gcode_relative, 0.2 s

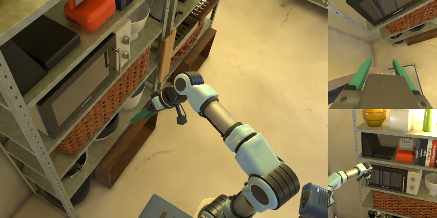R 569 -193 271, 45 29 -84, -30 -84 -45, 58. Camera 294 304 1217, 20 -51 -84, -85 -52 11

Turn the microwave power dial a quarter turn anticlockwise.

G91 G1 X22.7 Y-37.3 Z-13.0 A4.8 B-5.0 C-4.9 S58.0
